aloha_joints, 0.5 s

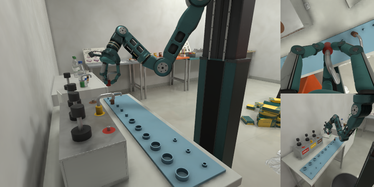R joints 34 21 115 41 -105 128, 473 -176 187, 16 -7 -98, -79 -61 -9, 18, tips 0 -17 152, 16 9 152, -15 9 151. Torso joints 698. Base. Camera 661 612 376, -40 -86 -31, -90 43 -4
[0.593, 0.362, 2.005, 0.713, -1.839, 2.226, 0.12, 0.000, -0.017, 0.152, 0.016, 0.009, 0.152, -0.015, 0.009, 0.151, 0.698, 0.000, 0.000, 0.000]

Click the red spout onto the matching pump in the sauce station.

[0.260, 0.411, 2.155, 0.539, -1.875, 2.525, 0.02, 0.000, -0.007, 0.148, 0.003, 0.002, 0.145, -0.004, 0.003, 0.146, 0.698, 0.000, 0.000, 0.000]
